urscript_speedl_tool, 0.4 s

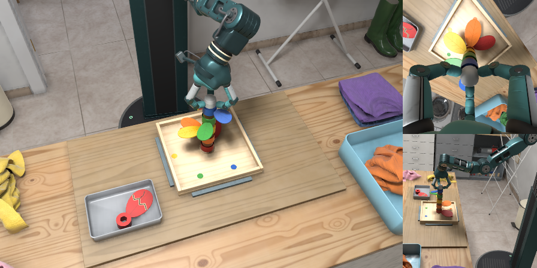R 43 734 683, 0 100 0, 87 0 50, 33, tips 0 -25 136, 21 12 136, -21 12 136. Camera 966, 2 78 62, 100 -3 0

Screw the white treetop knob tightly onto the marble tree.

speedl(in_tool([0.001, -0.001, 0.000, 0.00, 0.01, -2.24]), a=5)
rq_move(199)
set_thumb([0.000, 0.000, 0.000])
set_index([0.000, 0.000, 0.000])
set_middle([0.000, 0.000, 0.000])
